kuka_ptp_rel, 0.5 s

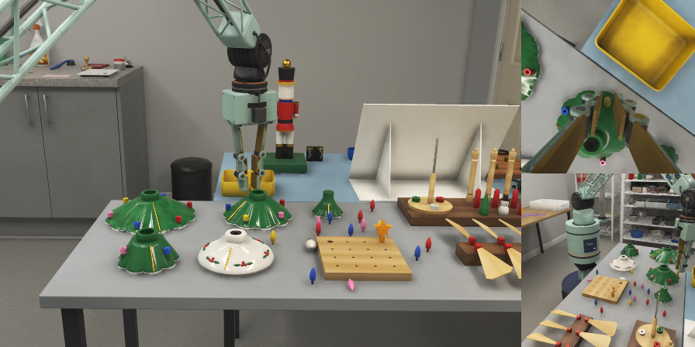R joints -8 49 82 0 49 -57, 931 119 71, 0 0 -100, 90 -43 0, 22. Torso joints 15. Base. Camera -134 -677 513, 78 55 -30, 58 -81 1

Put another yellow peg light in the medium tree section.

PTP_REL {A1 3.93, A2 -6.56, A3 10.17, A4 -0.26, A5 -3.57, A6 -9.73}
GRIP(25.5)
